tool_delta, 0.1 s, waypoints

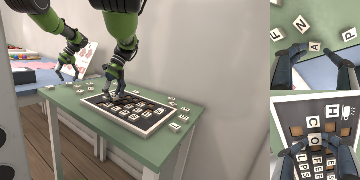R -74 245 614, -1 99 13, 61 -10 78, 31, tips 0 -25 145, 12 24 146, -12 24 146. L -374 249 831, 2 100 0, -90 2 -44, 45, tips 0 32 146, 12 -30 147, -12 -30 147. Base. Camera 296, 3 32 95, 100 -9 0

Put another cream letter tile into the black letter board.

R501500505500501500485t500509498i500493498m500493498 L498500505500499501499t500500500i500501500m500500500 B500500500
